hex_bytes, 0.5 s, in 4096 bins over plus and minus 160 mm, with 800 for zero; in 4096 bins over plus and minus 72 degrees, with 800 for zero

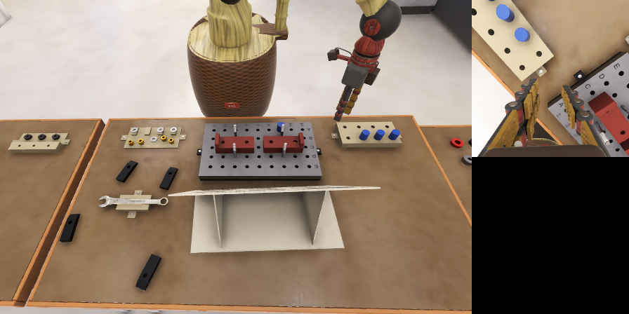R 314 566 581, -1 100 0, -60 0 -80, 35. Base. Camera 709, -3 81 59, 100 4 0

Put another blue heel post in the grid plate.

BE45F38DE8027FB774BBD800800800
